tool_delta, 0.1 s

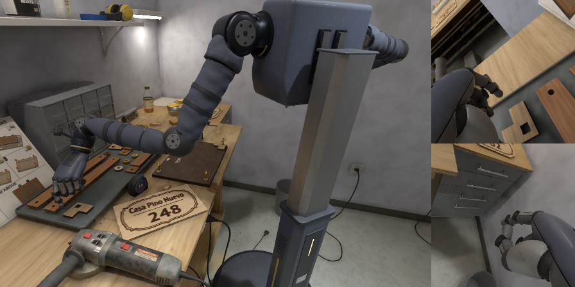R 486 422 1333, 0 100 0, -59 0 81, 0, tips 33 78 94, 29 109 122, 5 40 64, -10 38 59, -22 37 54. L -433 496 603, 0 100 0, 25 0 97, 49, tips 15 -3 124, 15 -90 125, 6 -44 74, -10 -40 66, -21 -39 60. Base. Camera 586, 2 45 90, 100 -4 0

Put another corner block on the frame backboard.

R500500500t500500501i500500500r500500500l500500500 L499498520499501499501t500500500i500500500m500500500r500500499l500500500 B500500500
